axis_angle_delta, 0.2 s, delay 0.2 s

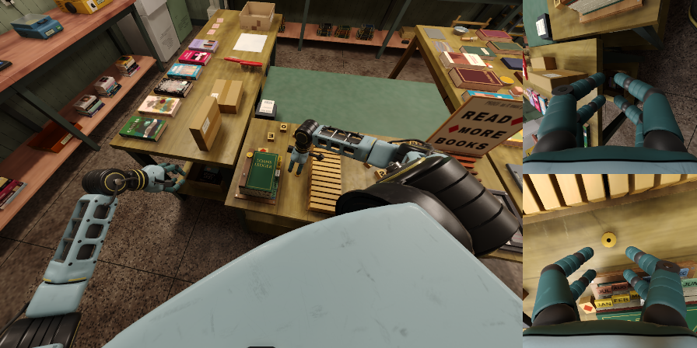R 400 -382 70, 0 0 -100, -63 77 0, 41, tips 18 -29 131, 19 29 132, -19 28 131, -19 -29 131. L 525 74 188, 27 -54 -80, -63 53 -57, 11, tips 19 13 131, 19 -14 131, -19 -14 131, -19 14 131. Base. Head -30 60. Camera 111 -35 739, 43 -25 -87, -50 -87 0

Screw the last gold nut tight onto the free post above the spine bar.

right position: 0.1 -0.1 -0.8; rotation: -0.02 -0.02 -1.00 3.6; gripper: 4.2; index: 0.0 0.1 0.0; middle: 0.0 0.0 0.0; ring: 0.0 0.0 0.0
left position: 0.0 0.0 0.0; rotation: -0.92 0.38 0.01 0.1; gripper: 1.1; thumb: 0.0 0.0 0.0; index: 0.0 0.0 0.0; middle: 0.0 0.0 0.0; ring: 0.0 0.0 0.0
base: 0.0 0.0 0.0
